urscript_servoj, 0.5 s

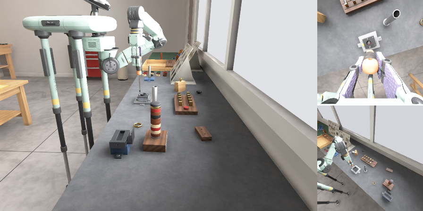R joints -31 112 52 116 -129 -110 87, 489 -186 225, 1 0 -100, -13 -99 0, 31. Torso joints 600. Base. Camera 877 -1285 417, -22 91 -36, 97 24 0
servoj([-0.5460, 1.9621, 0.9039, 2.0305, -2.2474, -1.9225, 1.5257])
rq_move(189)
set_torso([0.600])
set_base([0.000, 0.000, 0.0000])

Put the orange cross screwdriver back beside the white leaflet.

servoj([-0.7610, 2.0925, 0.9684, 1.8905, -2.2934, -1.8921, 1.0515])
rq_move(193)
set_torso([0.601])
